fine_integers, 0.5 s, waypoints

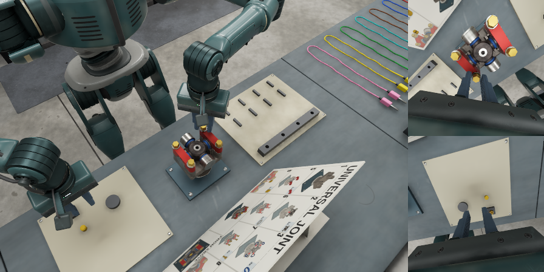R 429 -291 117, 1 0 -100, 0 -100 0, 27. L 446 46 153, 1 0 -100, -80 -60 -1, 22. Base. Camera 761 -211 716, -43 35 -83, 62 78 1
42875,-29136,11659,31394,74,98,2739,44616,4559,15289,-27989,14052,-147,2225,0,0,0

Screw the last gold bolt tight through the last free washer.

42873,-29141,11657,31396,75,98,2739,44638,4571,15283,-31084,-3962,-275,2225,4,1,0
